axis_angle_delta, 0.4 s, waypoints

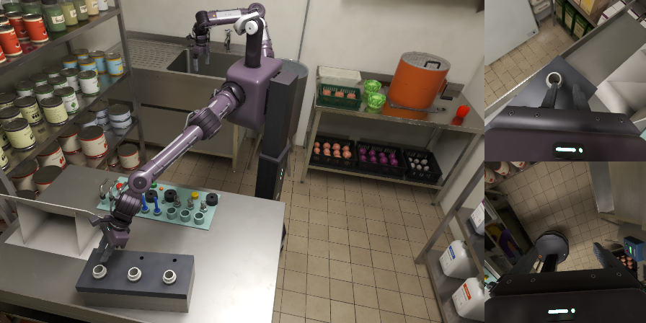R 484 -241 354, 0 0 -100, 0 -100 0, 110. L 134 922 193, 26 50 -83, 88 -47 0, 30. Base. Camera -505 1290 1109, 32 -71 -63, -89 -45 6

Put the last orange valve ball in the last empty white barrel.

right position: 0.0 0.0 0.0
left position: 4.7 -14.4 -1.8; rotation: -0.42 0.33 -0.84 8.5
base: 0.0 0.0 0.0
